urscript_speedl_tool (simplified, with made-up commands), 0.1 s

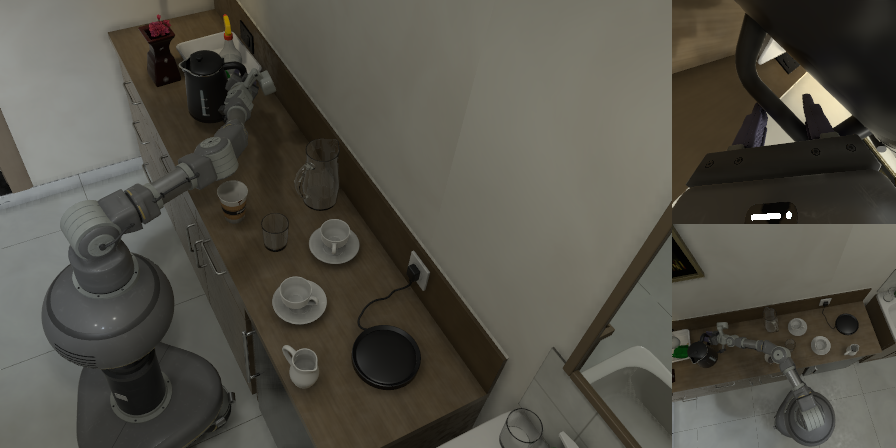R -231 1351 1798, -3 26 96, -85 -52 12, 51. Camera 1530, 4 76 65, 100 -6 0

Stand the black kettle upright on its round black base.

speedl(in_tool([-0.047, -0.048, -0.227, 0.25, -0.04, 0.06]), a=5)
rq_move(134)
